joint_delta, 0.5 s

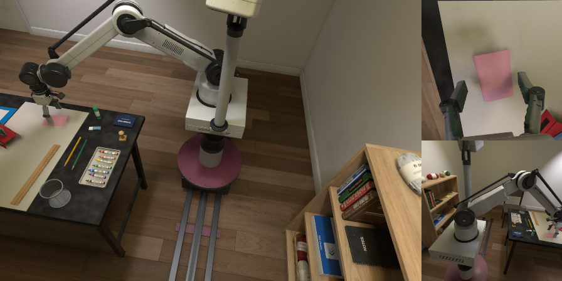R joints -18 58 125 0 90 10, 805 249 44, 0 0 -100, -14 99 0, 88. Torso joints 266. Base. Camera -8 1027 1020, 1 -62 -79, -99 -13 9

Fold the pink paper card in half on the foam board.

R519578441505501482420
